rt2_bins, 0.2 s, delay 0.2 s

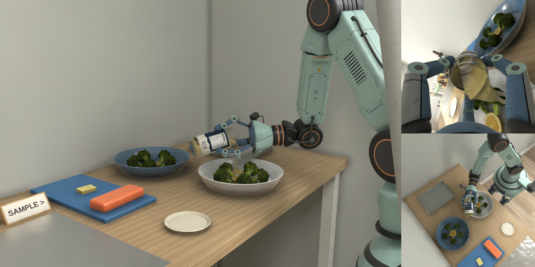R 445 20 958, 76 65 -7, -4 -6 -100, 53, tips 0 -33 146, 29 18 146, -31 20 146. Base. Camera -208 927 1238, 61 -76 -23, -78 -62 -1

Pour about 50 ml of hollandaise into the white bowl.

0 128 128 129 130 126 128 185 128 128 128 128 128 128 128 128 128 128 128 128
